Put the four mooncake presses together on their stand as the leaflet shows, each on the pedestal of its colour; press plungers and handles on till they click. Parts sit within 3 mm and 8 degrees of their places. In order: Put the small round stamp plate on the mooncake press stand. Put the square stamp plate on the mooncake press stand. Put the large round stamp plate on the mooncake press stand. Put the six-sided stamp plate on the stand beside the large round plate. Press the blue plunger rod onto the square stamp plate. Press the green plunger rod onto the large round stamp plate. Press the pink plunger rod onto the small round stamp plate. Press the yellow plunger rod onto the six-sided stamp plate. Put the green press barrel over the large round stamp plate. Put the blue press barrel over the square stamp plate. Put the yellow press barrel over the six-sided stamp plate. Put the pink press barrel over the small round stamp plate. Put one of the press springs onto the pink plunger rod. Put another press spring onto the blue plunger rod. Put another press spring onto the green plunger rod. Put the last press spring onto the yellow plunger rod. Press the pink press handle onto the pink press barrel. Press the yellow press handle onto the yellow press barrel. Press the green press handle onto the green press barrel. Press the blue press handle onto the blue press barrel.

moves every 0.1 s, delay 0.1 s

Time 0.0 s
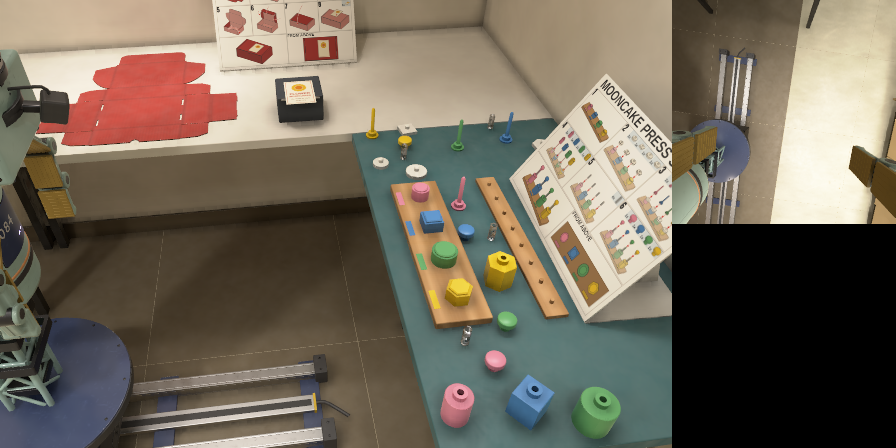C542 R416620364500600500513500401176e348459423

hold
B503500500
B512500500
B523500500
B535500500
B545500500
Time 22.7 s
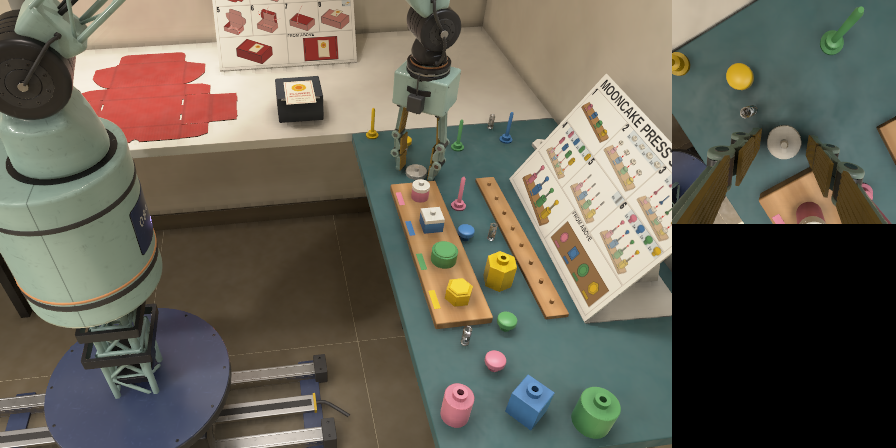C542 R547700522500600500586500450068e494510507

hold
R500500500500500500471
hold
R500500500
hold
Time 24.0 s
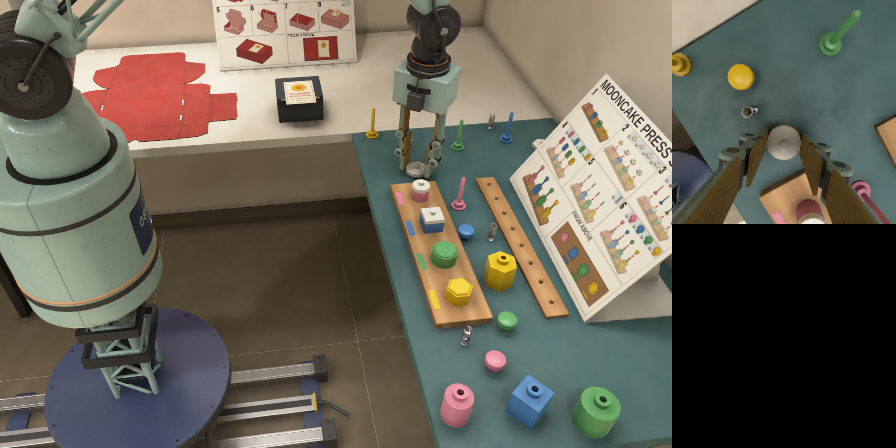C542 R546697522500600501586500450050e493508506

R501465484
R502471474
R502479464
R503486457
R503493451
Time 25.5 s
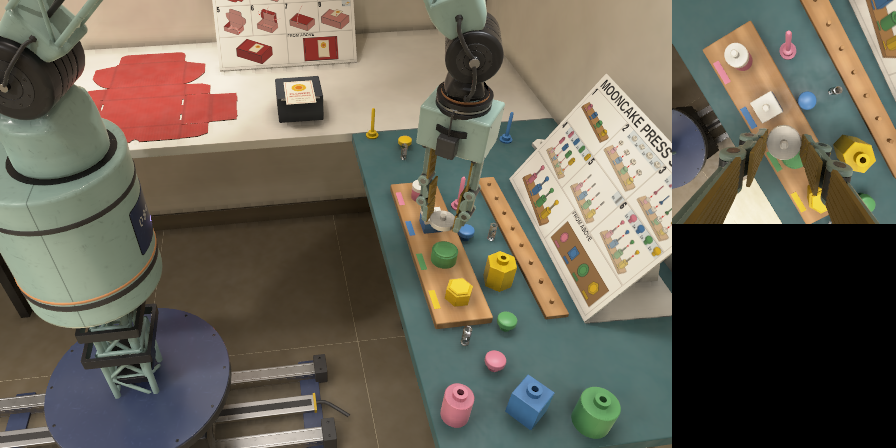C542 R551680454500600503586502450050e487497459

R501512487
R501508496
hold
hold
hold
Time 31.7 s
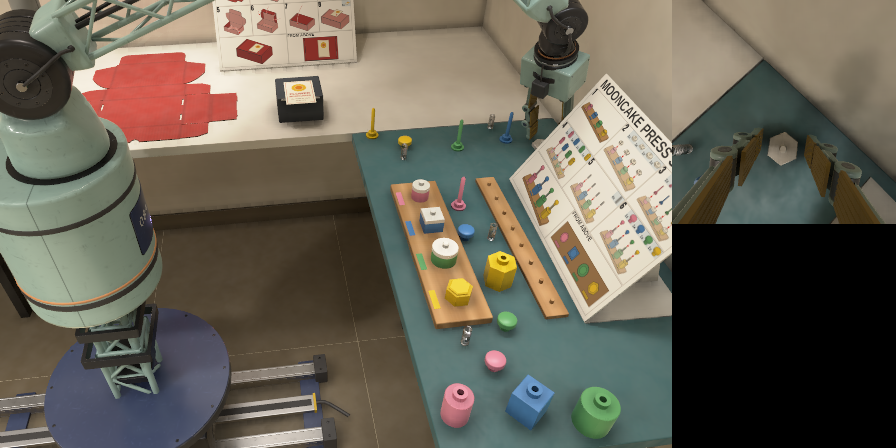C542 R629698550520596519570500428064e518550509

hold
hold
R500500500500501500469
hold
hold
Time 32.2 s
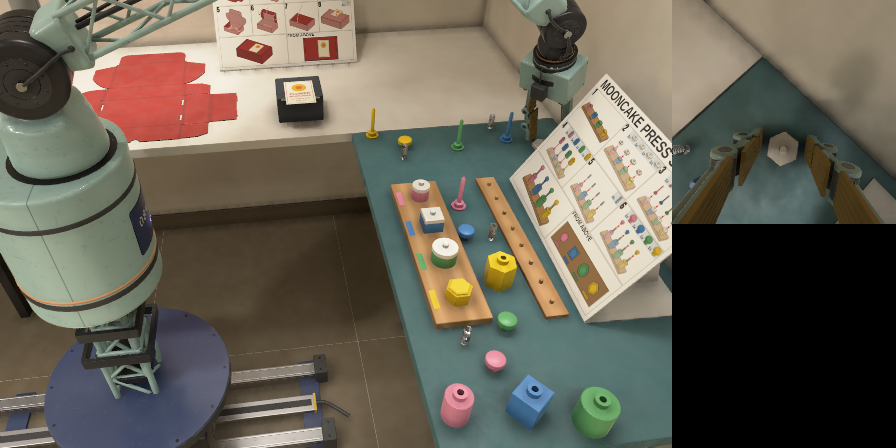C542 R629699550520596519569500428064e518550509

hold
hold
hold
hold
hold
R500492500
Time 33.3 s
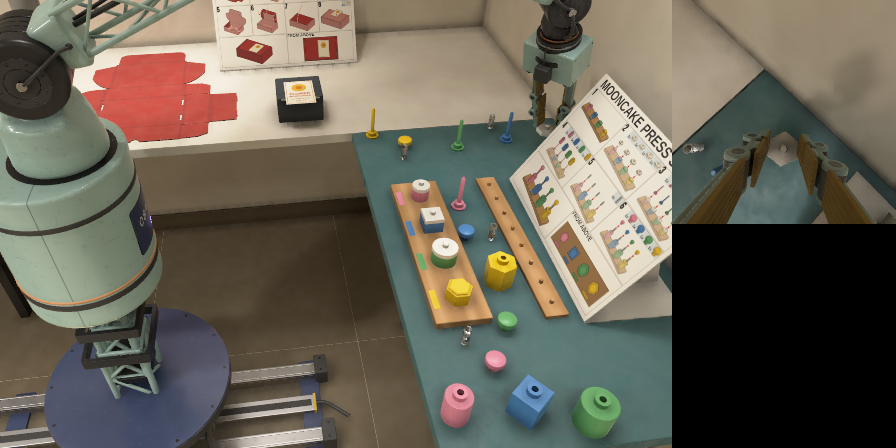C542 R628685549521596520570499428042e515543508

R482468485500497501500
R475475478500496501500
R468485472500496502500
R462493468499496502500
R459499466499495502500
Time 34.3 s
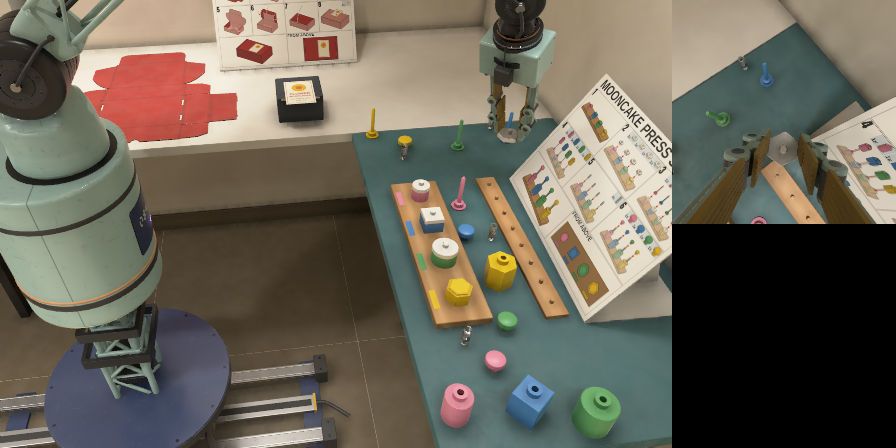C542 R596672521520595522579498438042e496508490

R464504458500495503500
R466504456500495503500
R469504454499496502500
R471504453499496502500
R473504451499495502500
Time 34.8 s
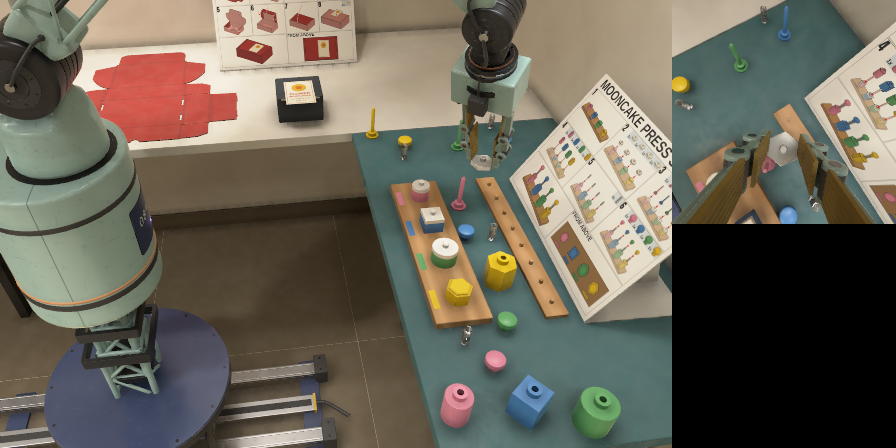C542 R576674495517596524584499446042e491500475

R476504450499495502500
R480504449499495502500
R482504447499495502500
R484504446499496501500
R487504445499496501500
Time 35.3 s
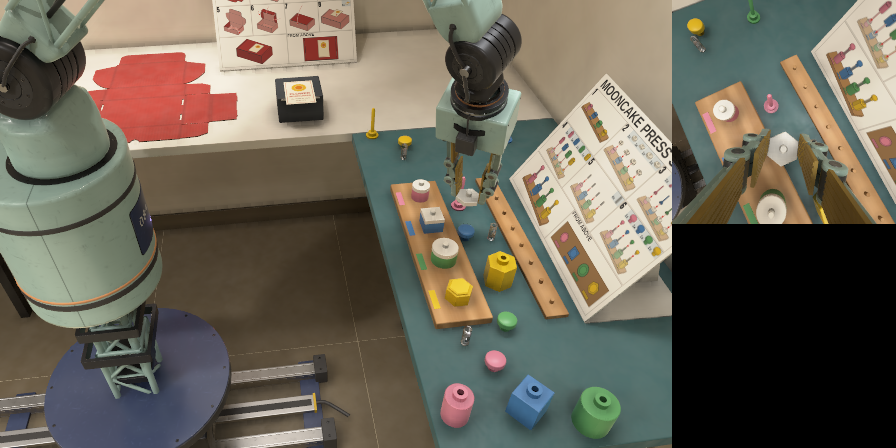C542 R564676468513596526589500454042e487497457

R488504445499496501500
R488505446499496501500
R489505446499496501500
R489507447499497501500
R490511452
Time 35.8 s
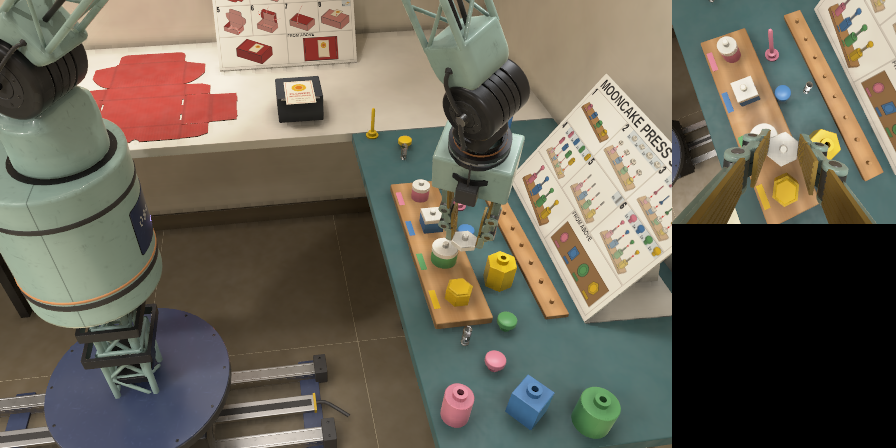C542 R558678438511596527592500461042e485499438

R492513461498499500500
R495514475
R498514487
R500509496
hold
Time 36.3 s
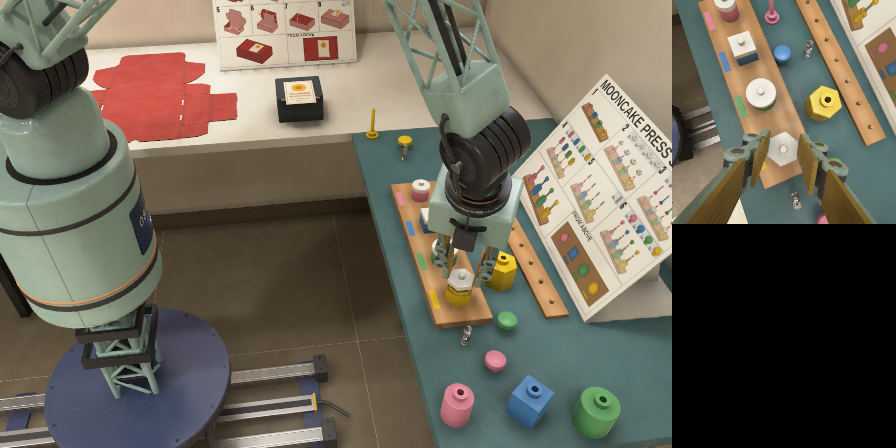C542 R555685423511596526593500462042e486504425

hold
hold
R500503500
R500505500
R500506499501501500500
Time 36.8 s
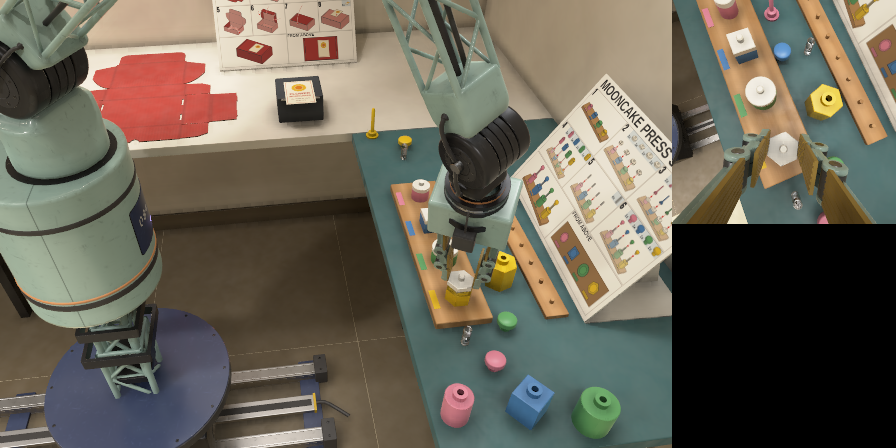C542 R555685423511596526593500462042e486505426

R500506500
R500506500
R500505500
R500503499
R500501500
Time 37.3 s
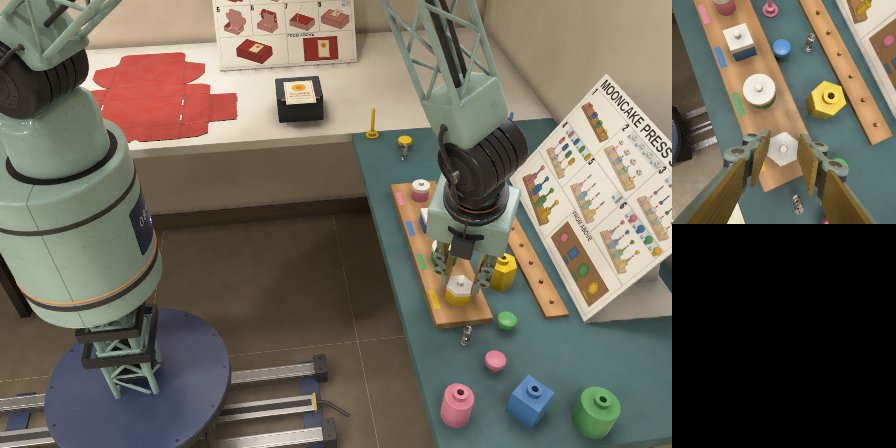C542 R555688423511596526592500461042e488507425

hold
hold
R500501500500499500515
hold
hold
hold
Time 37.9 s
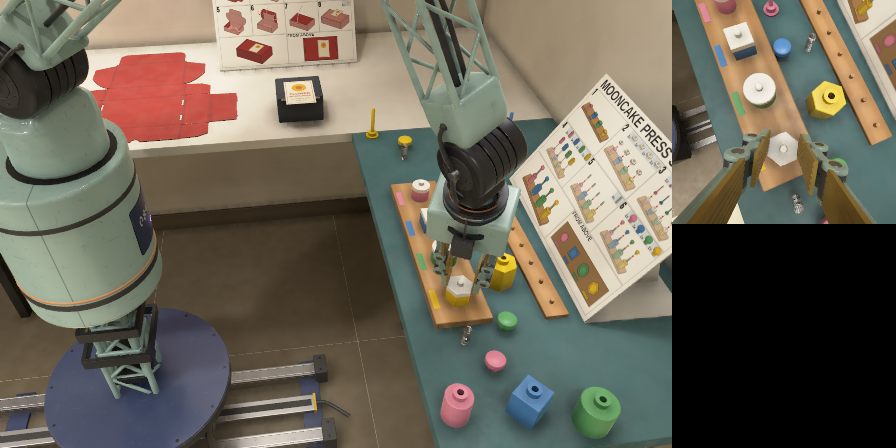C542 R555688423511596526592500462044e488507425

hold
hold
R500495500
R500488500
R502481504
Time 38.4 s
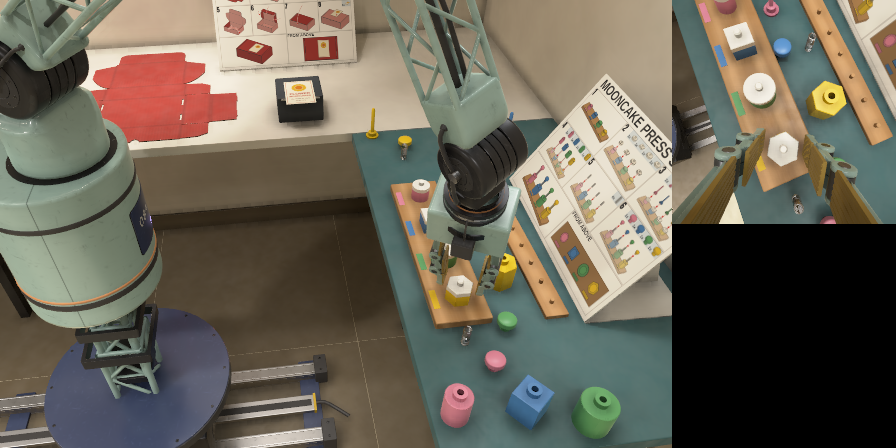C542 R555688423511596526592500462057e488507425

R505476511500501500500
R509476524499502501473
R514480537499502501500
R519488546498502501500
R520494549498504502500
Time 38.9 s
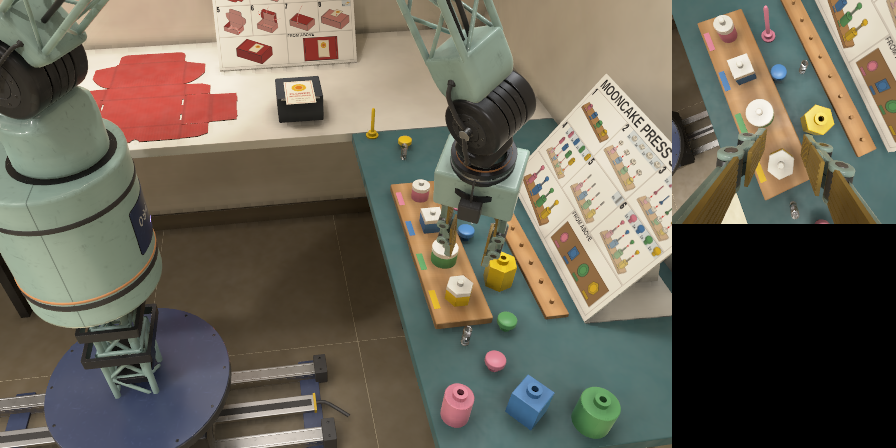C542 R559677433511596525591500460047e484499434

R520497551497505502500
R521499551497505501500
R521498551497504501500
R521498551498504501500
R521498551498505501500
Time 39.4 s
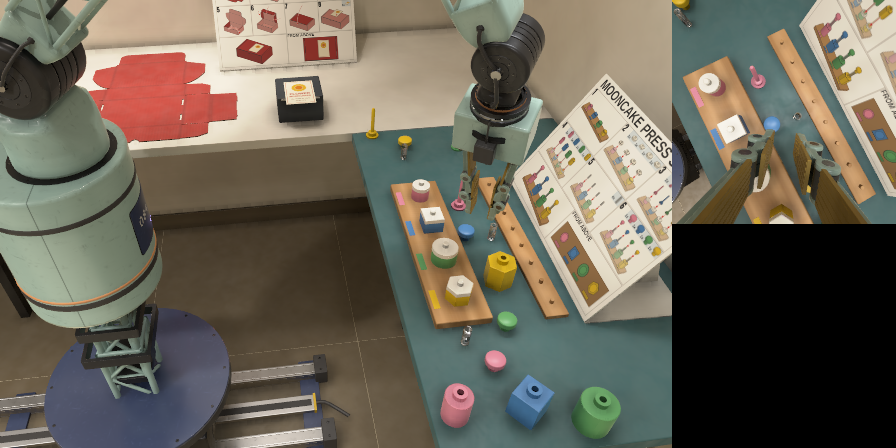C542 R569674460509598518588500452030e489499455

R520498551498505501500
R520498551498505501500
R520499551498505501500
R521499551498505501500
R521499551498505501500
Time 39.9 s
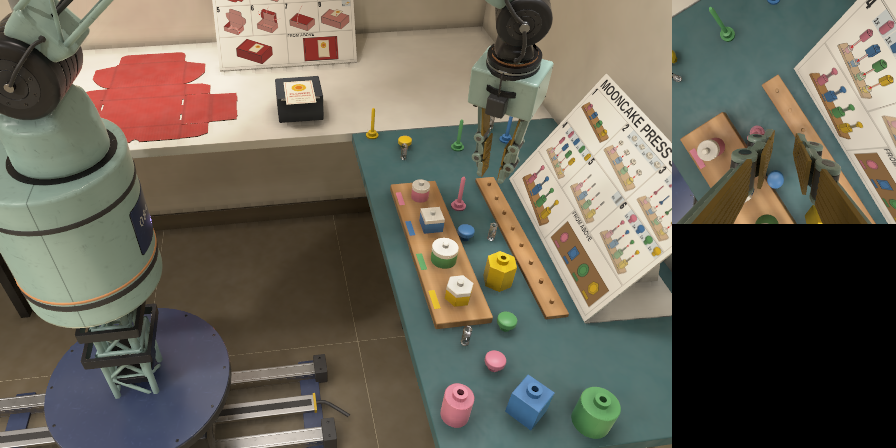C542 R580674488507599511583501444030e494503475

R521498550498504501500
R520498551498504501500
R521499551498505501500
R521500551498505501500
R521499551498505501500
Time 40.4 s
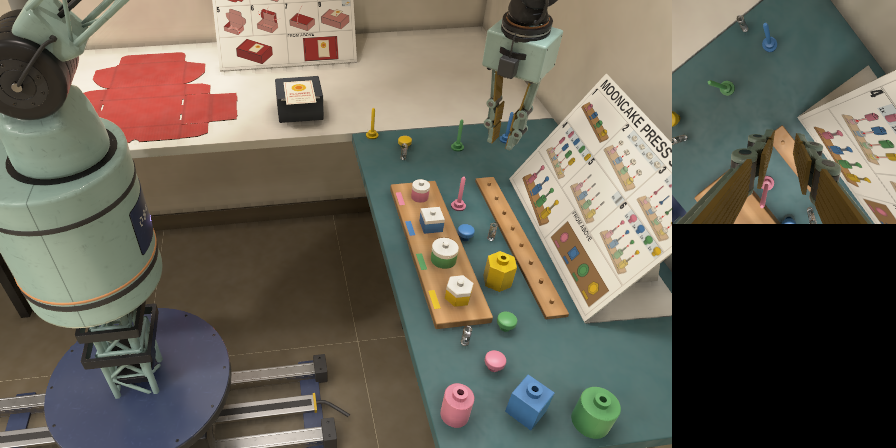C542 R591672515503600505577501437030e499512495

R520499551498505501500
R520500551498504501500
R521502550499503500500
R519504547500503500500
R517508542
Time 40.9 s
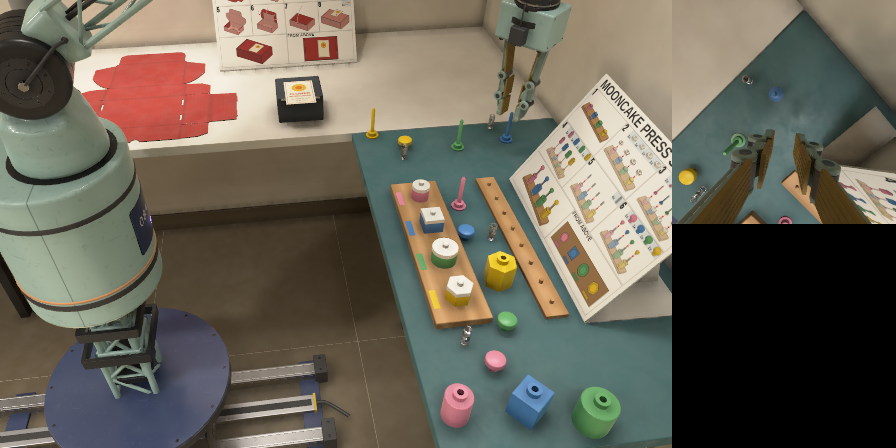C542 R602672543500600500572500430030e505527513

R513512531
R507514518501500498500
R503511507
hold
hold
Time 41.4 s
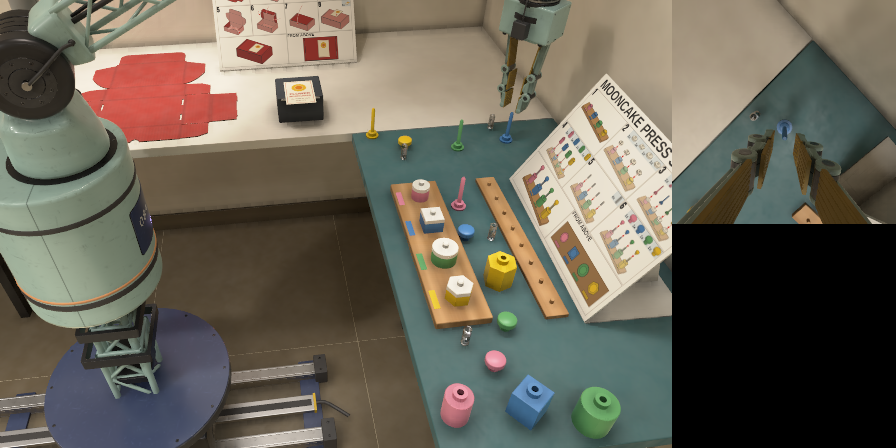C542 R607677557499600499570500429030e509539522

hold
hold
R500508499
R501516500
R501526500
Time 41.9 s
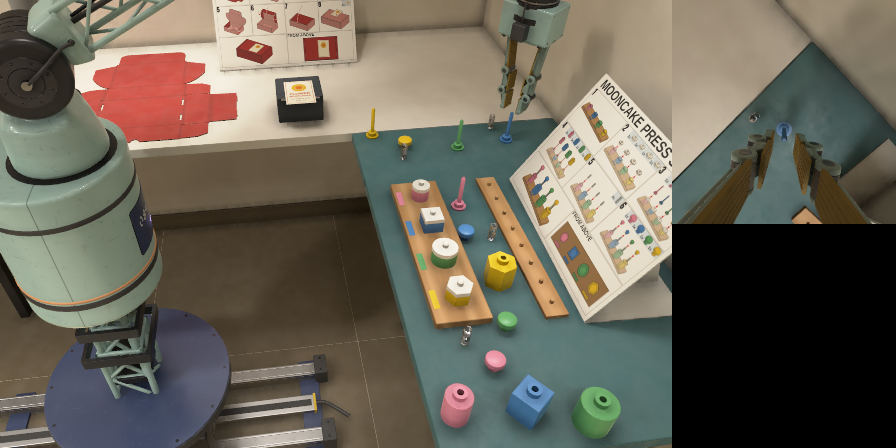C542 R607678557500600500571500429030e509539521

R500529500
R500525500
R500517500
R500508500
hold
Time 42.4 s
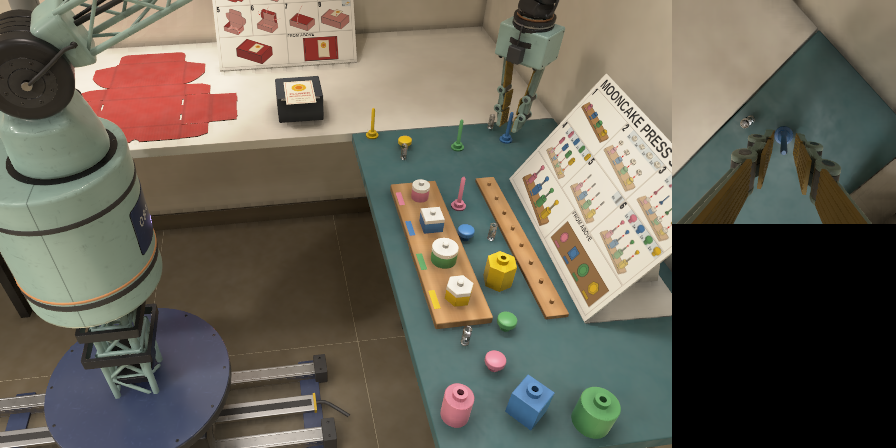C542 R607691557500600500571500429030e512546522

hold
R500500500500500500470
hold
R500500500
hold
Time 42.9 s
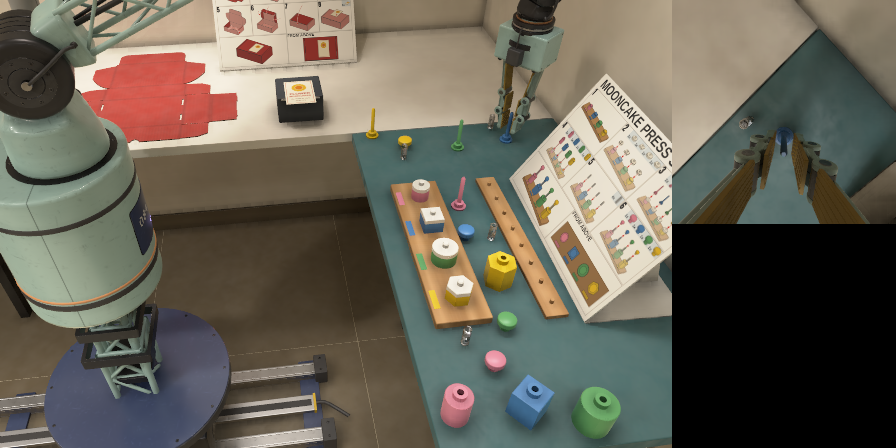C542 R607692557500600500571500429019e512547523

hold
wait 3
R499493500
R497485498
R490478492
R481477484
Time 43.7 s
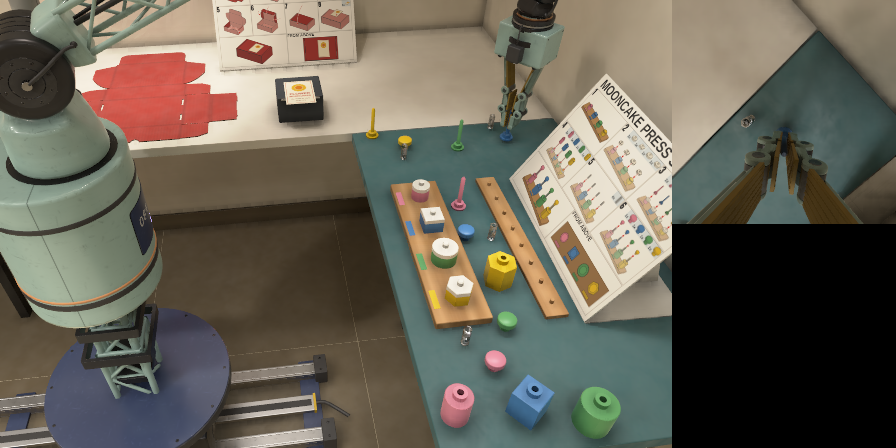C542 R607690557500600500571500429008e511544522

R471478476
R464482470
R460488467
R459491466
R460492466
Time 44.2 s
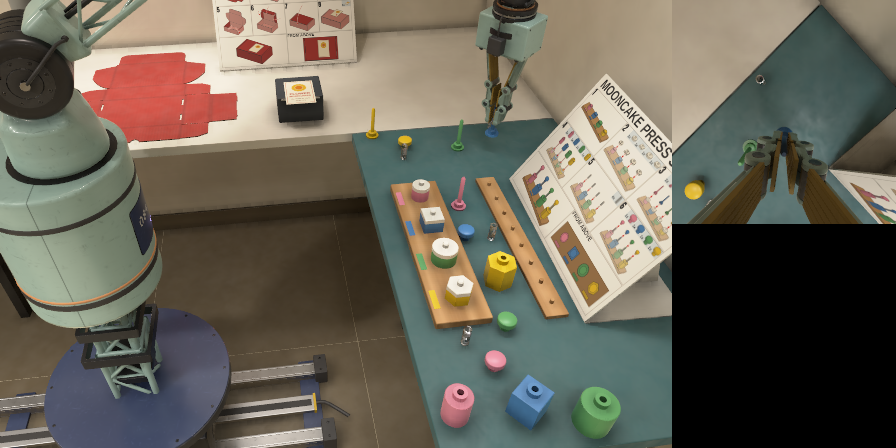C542 R591679543503600501571499429008e501521514

R462492464
R464493462
R465493460
R468493457
R471493455
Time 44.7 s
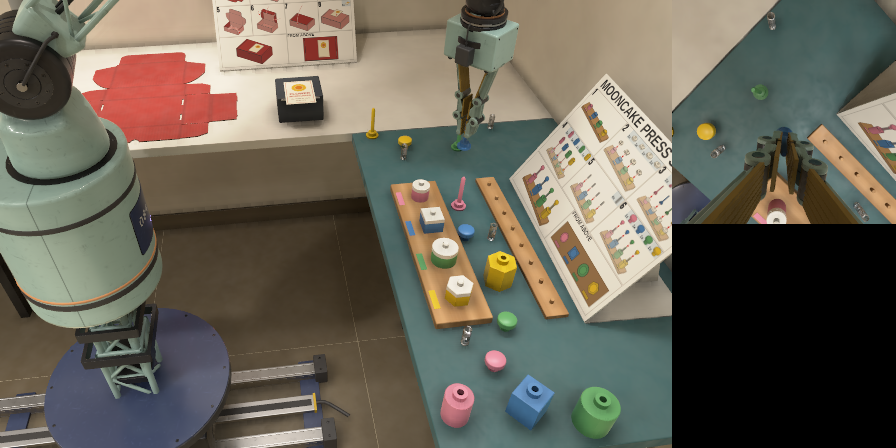C542 R571675524502600501571499429008e491504502

R475493454
R477493452
R480493451
R482494450
R483495450
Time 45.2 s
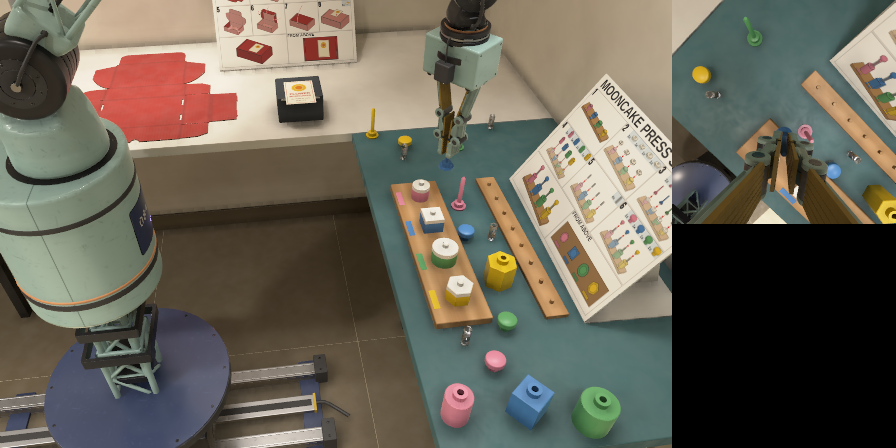C542 R558671498502600501571500429008e484494487

R484496450
R486501455
R488507463
R493510476
R496511487
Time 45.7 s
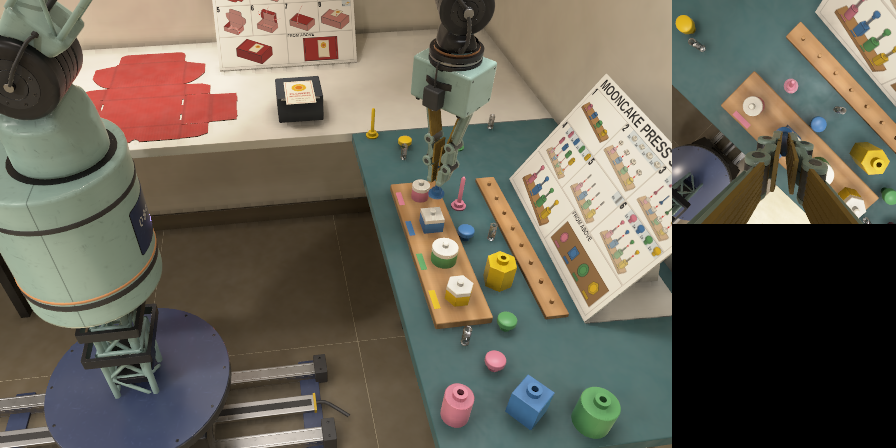C542 R549671474501600502571501429008e480490472

hold
R500503499
hold
hold
R501504500
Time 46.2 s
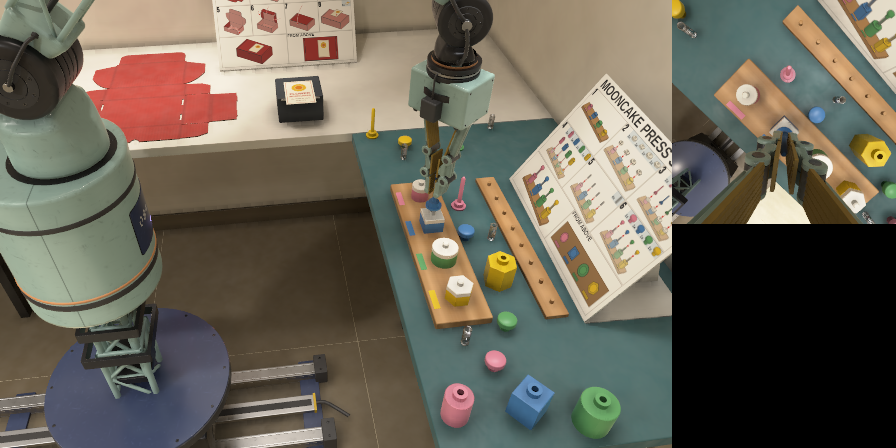C542 R548673471500600500571500429008e482491471

R501507500
R501508500
R500506500
R500506500
R500507500
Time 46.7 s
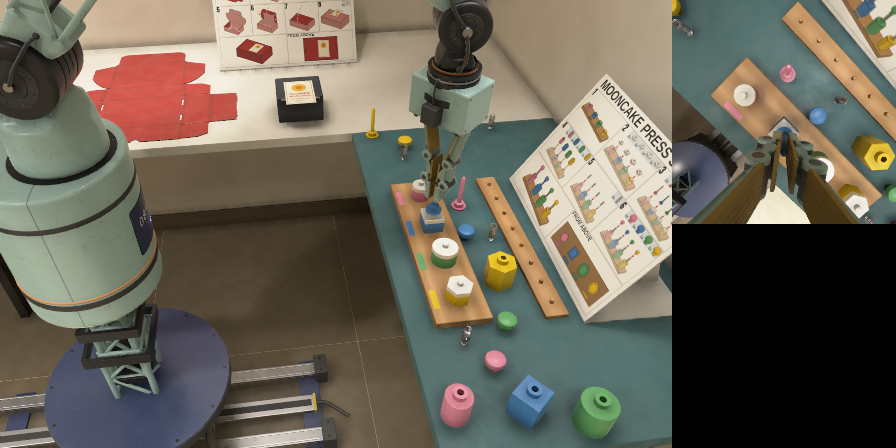C542 R549676471500600500571500429008e484493471

R500507500
R500506500
hold
R500504500
hold
hold
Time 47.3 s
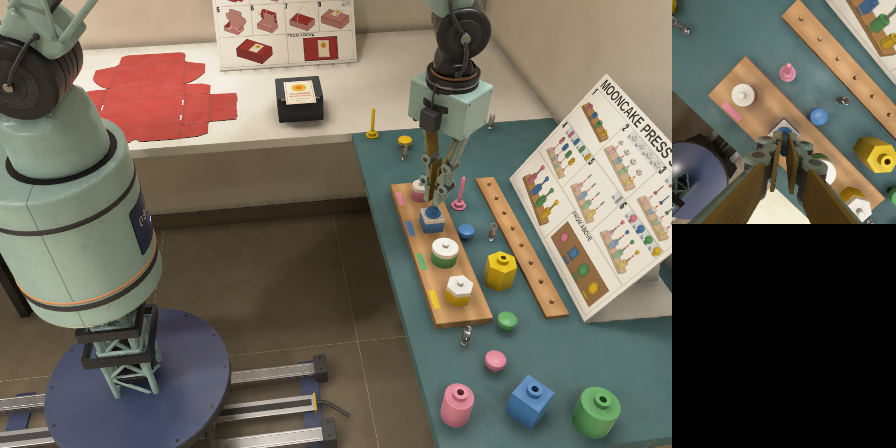C542 R549678471500600500571500429008e485494471

R500500500
hold
hold
hold
hold
R500500500500500500515
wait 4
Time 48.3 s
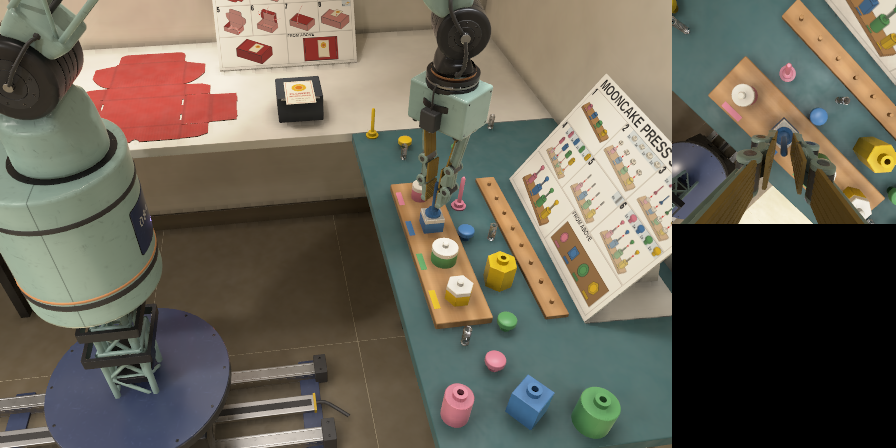C542 R549679471500600500571500429023e485494471

hold
R500499500
R500495500
R499487500
R499475500
R501466502
R504467510
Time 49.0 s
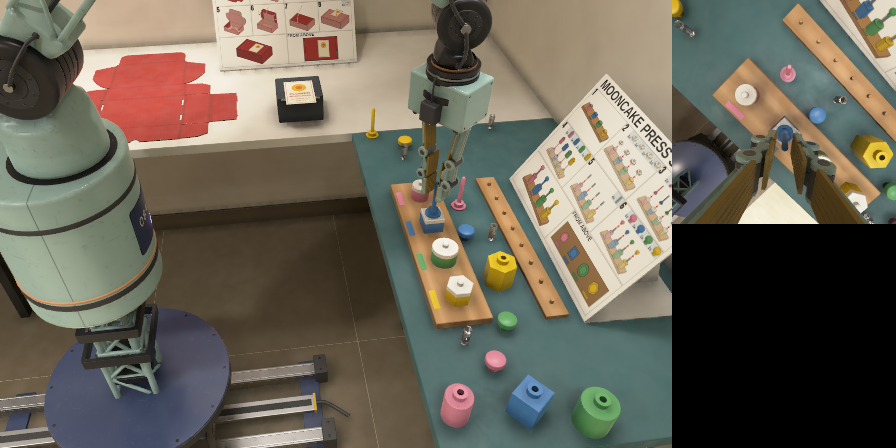C542 R548673471501600500571500429023e481491471

R508475520500500501508
R512487534
R516496544
R517503550
R518506550
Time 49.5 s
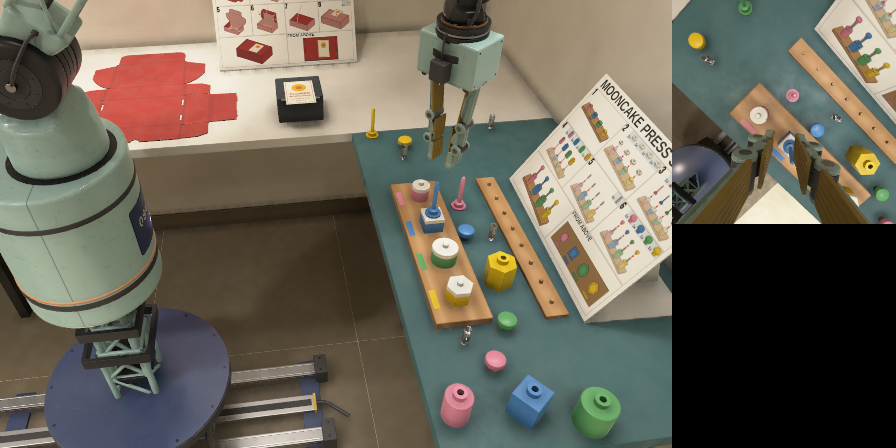C542 R553661484500600500570500429031e477487479

R518508550
R518509551
R517509550
R517508550
R518509550
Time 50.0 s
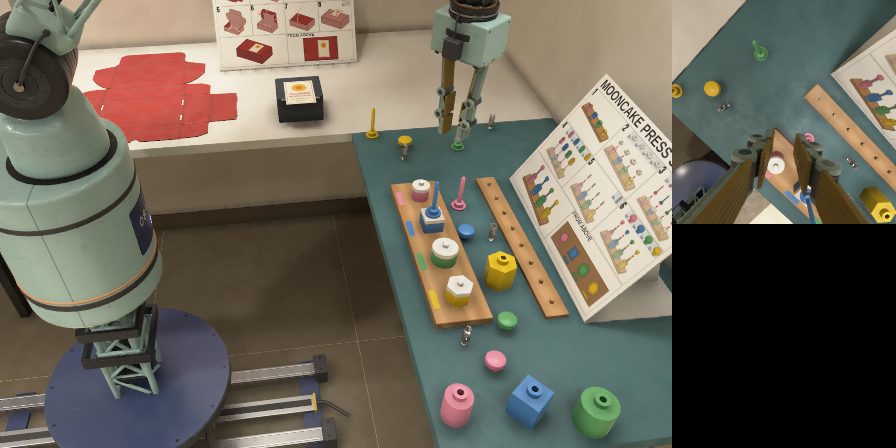C542 R562665512499600499570500429031e484495496

R518509551
R518511550
R517512548
R515516542
R511518533
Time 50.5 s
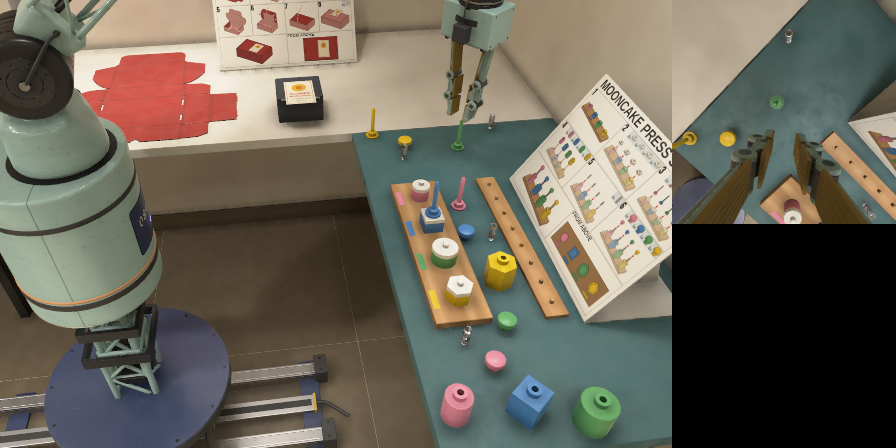C542 R572670538499600498571500429031e490506512

R508516520
R504513509
R501507502
hold
hold
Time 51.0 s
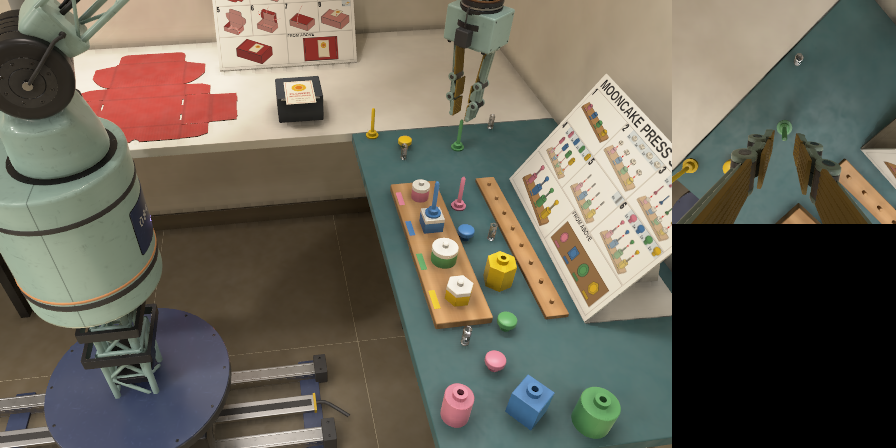C542 R575677549499600499571500429031e494514518

hold
R501508500
R501516500
R501525500
R500528500
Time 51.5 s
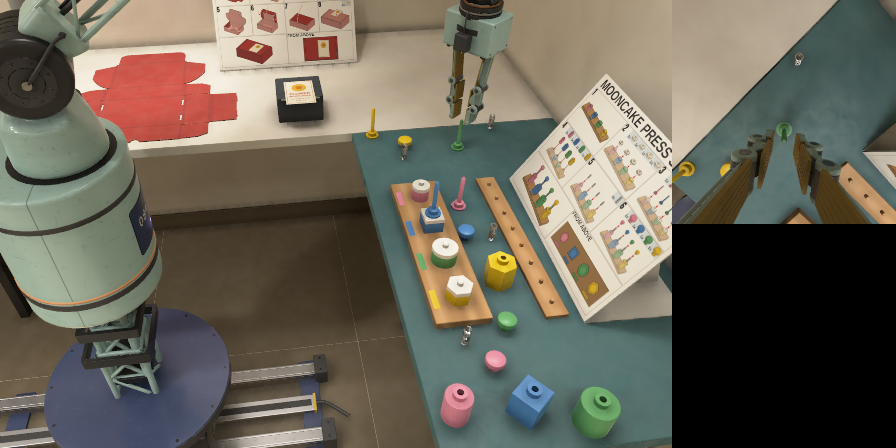C542 R575681548500600500571500429031e495515518

R500525500
R500518500
R500507500
hold
hold
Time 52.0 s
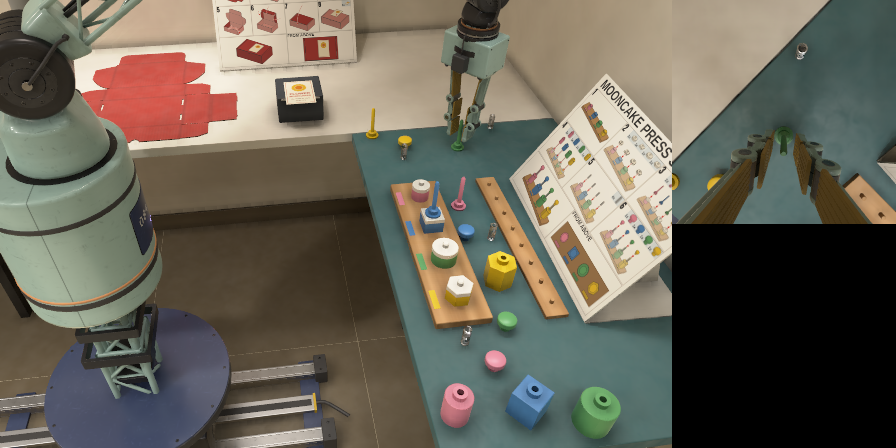C542 R575692548500600500571500429031e499522520

R500500500501500499469
hold
R500500500500500500500
hold
hold
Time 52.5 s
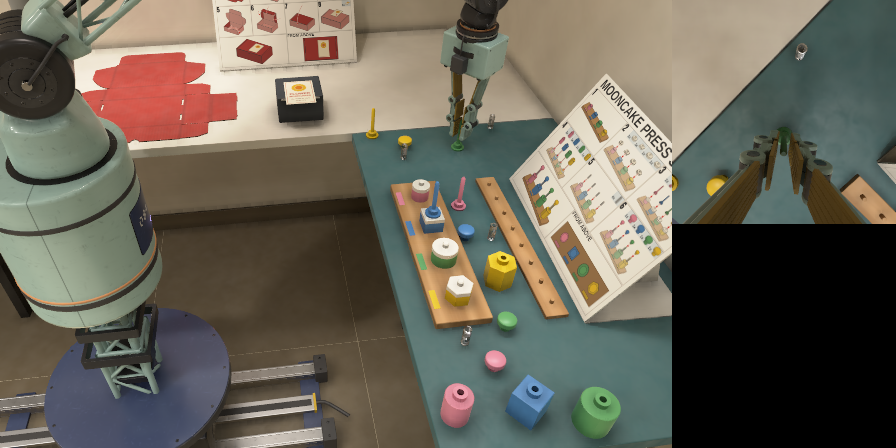C542 R575692548500600501571500429009e499521519

hold
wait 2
R500493499
R500485496
R502477486
R506476474
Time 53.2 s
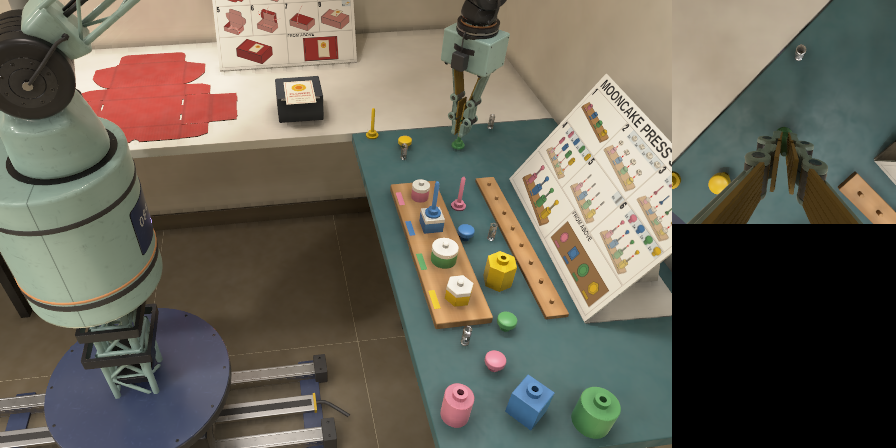C542 R575689548500600500571500429008e498519519

R509479461
R510484452
R511489447
R511492446
R509494446
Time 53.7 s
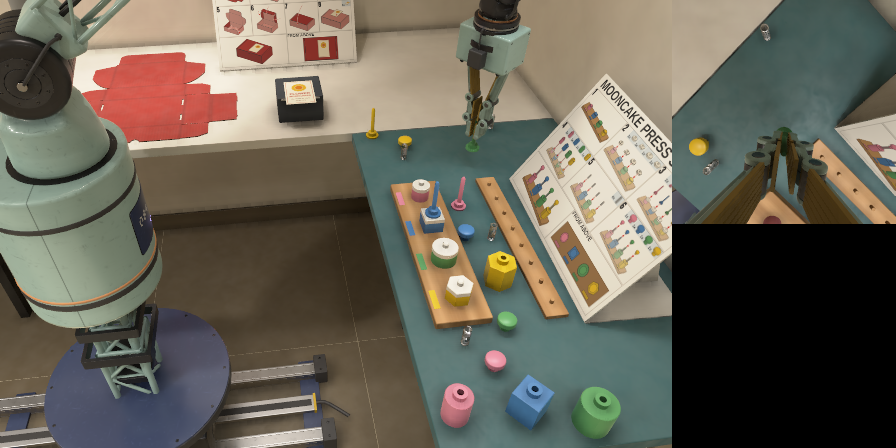C542 R580679527500600501571501429008e497512504

R505493446
R500492446
R496492446
R490493447
R485493448
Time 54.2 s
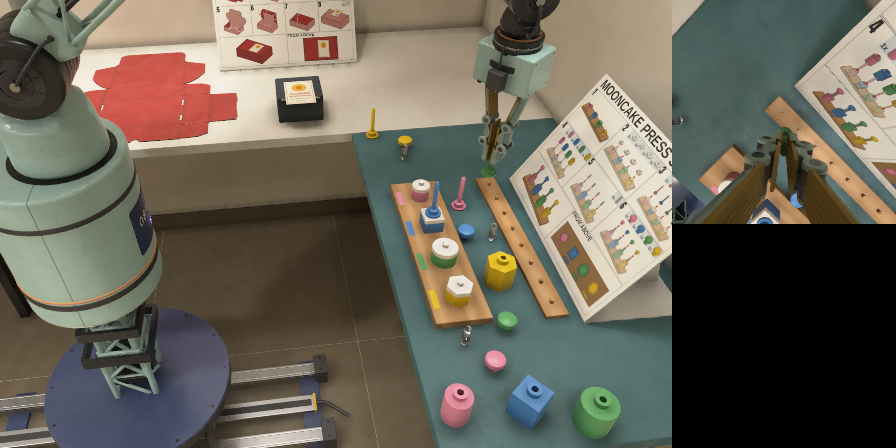C542 R582675500500600502571501429008e497508486

R479492450
R474492452
R470493455
R467493457
R466494457
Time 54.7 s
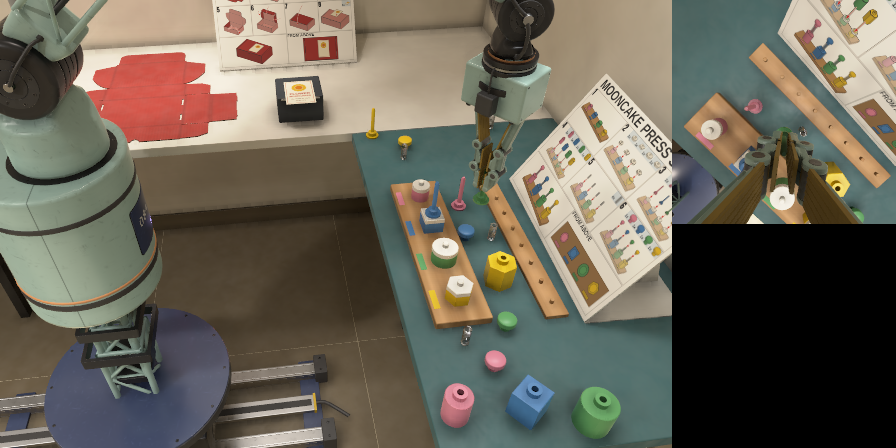C542 R572671473501600502571500429008e490499470

R466496458
R469501463
R474506469
R483510480
R492511490
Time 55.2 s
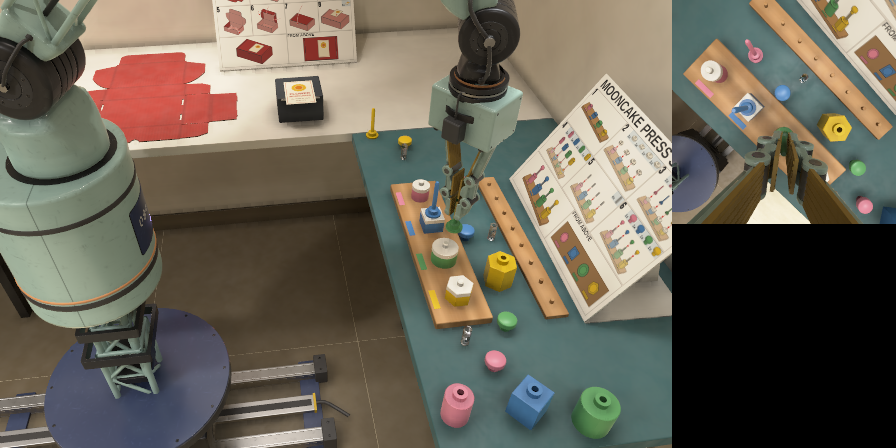C542 R554670449501600502571500429008e482492457

R497508497
hold
hold
hold
hold
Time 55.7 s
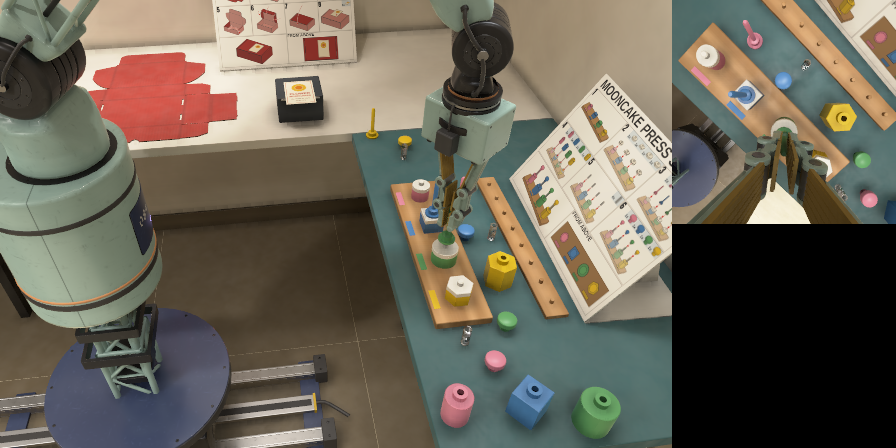C542 R551673447500600500571500429008e483493456

hold
R501500500
hold
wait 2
R500503500
R500507500
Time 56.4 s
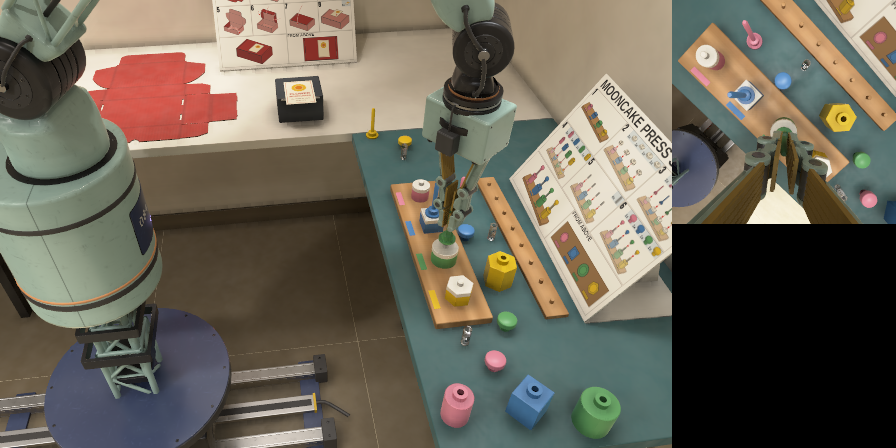C542 R552673447500600500571500429008e483493456

R500509500
R500508500
R500507500
R500506500
R500506500
